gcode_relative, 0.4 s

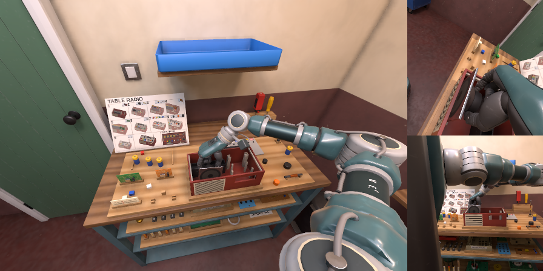R 433 -252 148, -13 9 -99, 41 91 3, 24, tips 13 20 124, 15 72 125, 6 45 63, -10 43 56, -22 42 51. Base. Head -31 40. Camera 126 -49 629, 66 -39 -64, -51 -86 0

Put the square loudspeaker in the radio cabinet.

G91 G1 X-0.9 Y3.4 Z-7.1 A-2.7 B-2.3 C0.4 S8.2
